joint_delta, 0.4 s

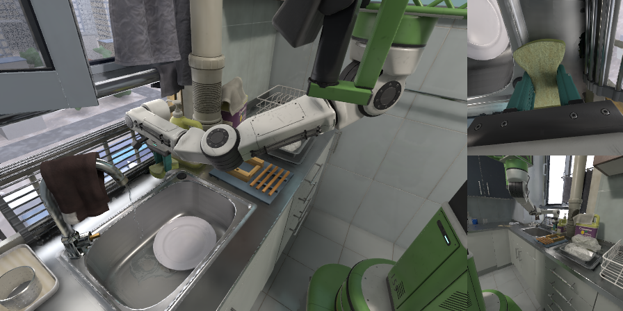R joints -34 63 72 58 -58 -90 84, 926 14 218, -1 0 -100, 97 -25 -1, 36. Torso joints 467. Base. Camera 463 623 780, 24 -79 -57, -94 -32 6

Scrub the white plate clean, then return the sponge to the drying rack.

R516483497461513536515540 B500500500
